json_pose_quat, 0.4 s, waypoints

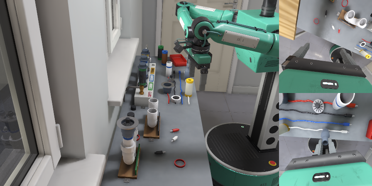R 435 -135 114, -1 0 -100, 0 -100 0, 19. L 640 522 334, -1 1 -100, 0 -100 -1, 110. Base. Camera 1026 1469 828, -15 -86 -48, -99 16 1
{"right": {"position": [0.435, -0.135, 0.114], "rotation": [0.001, 1.000, 0.000, -0.003], "gripper": 0.019}, "left": {"position": [0.640, 0.522, 0.334], "rotation": [0.003, -1.000, 0.000, 0.003], "gripper": 0.110}, "base": [0.000, 0.000, 0.000]}

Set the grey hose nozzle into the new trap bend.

{"right": {"position": [0.472, -0.107, 0.180], "rotation": [0.000, 1.000, 0.000, -0.002], "gripper": 0.007}, "left": {"position": [0.639, 0.522, 0.334]}}
